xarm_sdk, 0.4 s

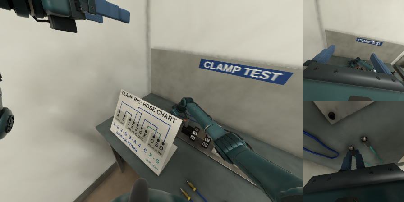R 669 -217 30, 40 23 -89, -55 84 -3, 13. L 441 66 602, 67 -72 -18, -74 -68 -3, 110. Base. Camera 117 -8 579, 81 -7 -58, -9 -100 0
right.set_servo_cartesian([669.2, -217.0, 30.2, -178.2, 27.5, -145.9])
right.set_gripper_position(103)
left.set_servo_cartesian([441.5, 66.3, 601.6, -171.1, -79.5, -56.1])
left.set_gripper_position(850)
base.move(0.0, 0.0, 0.0)

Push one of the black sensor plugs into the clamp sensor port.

right.set_servo_cartesian([654.9, -282.9, 42.9, -178.4, 27.5, -146.0])
right.set_gripper_position(0)
left.set_servo_cartesian([441.4, 66.1, 601.6, -171.1, -79.4, -56.1])
